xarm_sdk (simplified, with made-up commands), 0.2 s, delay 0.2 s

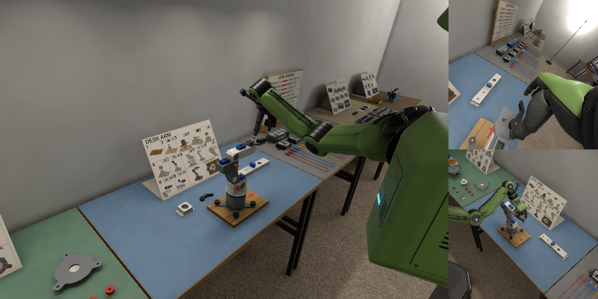R 487 -617 364, 10 2 -100, -39 -92 -5, 55, tips 15 -1 124, 15 94 126, 6 44 68, -10 41 61. Base. Camera 254 455 826, 31 -83 -46, -92 -38 6
arm.set_servo_cartesian([486.7, -617.1, 364.3, -177.0, -4.7, -23.3])
arm.set_gripper_position(489)
arm.move_thumb(14.6, -1.2, 124.4)
arm.move_index(15.0, 94.3, 125.7)
arm.move_middle(6.2, 43.8, 67.7)
arm.move_ring(-9.8, 40.8, 61.1)
base.move(0.0, 0.0, 0.0)

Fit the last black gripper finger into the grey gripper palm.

arm.set_servo_cartesian([508.8, -611.6, 413.6, -175.5, -11.1, -24.3])
arm.move_thumb(14.7, -0.4, 124.4)
arm.move_index(15.0, 94.5, 125.7)
arm.move_middle(6.2, 43.8, 73.7)
arm.move_ring(-9.8, 40.1, 65.9)
base.move(0.1, 0.0, 0.0)
